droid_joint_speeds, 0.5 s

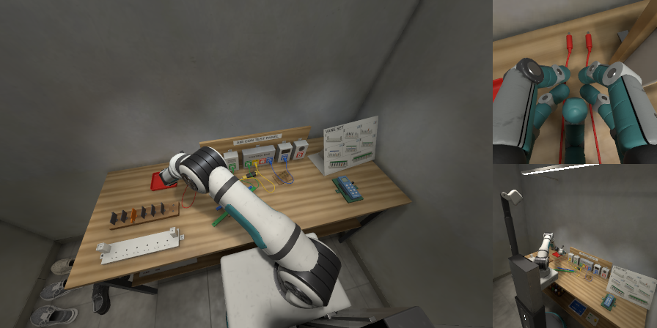R joints -38 62 75 102 -41 83, 736 334 91, 72 -25 -65, -69 -39 -61, 23, tips 0 -22 146, 19 -6 146, 8 12 147, 12 -17 93, -14 -5 147. Torso joints 784. Base. Head -14 49. Camera 18 171 877, 64 -16 -75, -24 -97 0

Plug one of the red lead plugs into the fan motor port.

[0.15, 0.43, -0.62, 0.15, 0.07, -0.33, 0.85, 0.000, 0.000, 0.000, 0.000, 0.000, 0.000, 0.000, 0.000, 0.000, 0.000, 0.000, 0.000, 0.000, 0.000, 0.000, 0.000, 0.000, 0.000, 0.000, 0.00, 0.00]
